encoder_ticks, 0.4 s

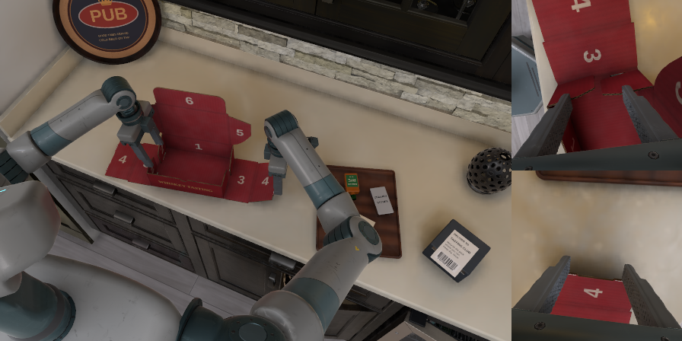R joints 50 23 -57 82 49 -98 131, 649 -173 47, 0 -4 -100, -100 -7 0, 74. L joints 45 34 -48 93 60 -96 133, 619 220 84, 1 -14 -99, 100 1 1, 72. Torso joints 936. Base. Camera 14 -276 1151, 50 14 -85, 26 -96 -1
2613,2310,1401,2976,2611,932,3540,74,2560,2433,1498,3103,2725,957,3559,72,936,0,0,2048

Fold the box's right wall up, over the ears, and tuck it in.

2619,2299,1409,2990,2622,919,3551,74,2553,2432,1495,3095,2723,965,3554,73,935,0,0,2048
